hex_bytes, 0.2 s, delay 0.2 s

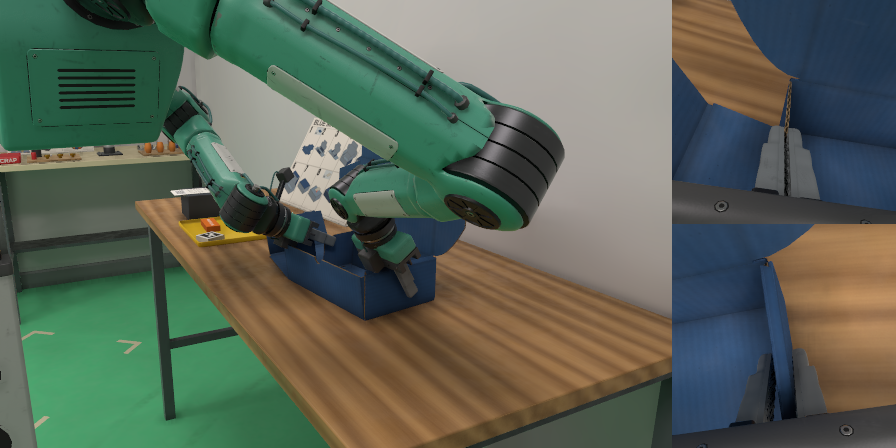R 121 353 945, 42 86 30, 58 1 -82, 15. L -17 324 1143, 74 44 51, 57 0 -82, 2. Base. Camera 392, 0 25 97, 100 0 0

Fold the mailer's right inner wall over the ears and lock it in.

7B17F9870800800800FFF8018037F7800800800FFF800800800
